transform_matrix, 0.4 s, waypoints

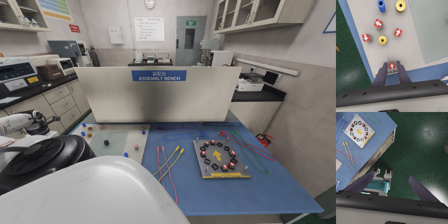R 335 -163 525, 0 0 -100, 0 -100 0, 128. L -133 768 33, 0 0 -100, 74 -67 0, 33. Base. Head 54 32. Camera 123 73 576, 50 68 -53, 81 -59 0
right matrix: 1.000 0.000 0.000 0.335 0.000 -1.000 0.000 -0.163 0.000 0.000 -1.000 0.525; gripper: 0.128
left matrix: 0.668 0.744 -0.001 -0.133 0.744 -0.668 0.002 0.768 0.000 -0.002 -1.000 0.033; gripper: 0.033
base: 0.000 0.000 0.000
head: 0.938 0.558

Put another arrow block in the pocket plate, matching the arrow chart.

right matrix: 1.000 0.000 0.000 0.335 0.000 -1.000 0.000 -0.163 0.000 0.000 -1.000 0.524
left matrix: 0.668 0.744 -0.002 -0.134 0.744 -0.668 0.003 0.768 0.001 -0.003 -1.000 0.033; gripper: 0.000
